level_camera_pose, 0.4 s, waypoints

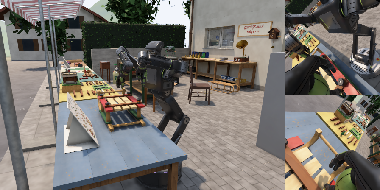R -195 367 1688, 0 100 -1, -63 0 78, 41, tips 15 19 124, 24 75 125, 6 75 126, -10 40 66, -22 40 59. L 7 280 1409, -1 100 1, 8 1 -100, 41, tips 15 -19 124, 24 -75 125, 6 -75 125, -10 -41 66, -21 -39 60. Base. Camera 592, 0 25 97, 100 0 0
R451592672500600499437500578041t500500500i500500500m500500500r500500500l500500500 L502570602499600501508501400041t500500500i500500500m500500500r500500500l500500500 B500500500

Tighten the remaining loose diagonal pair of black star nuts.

Rr500500499 Lt500501500r500500499 B502485520
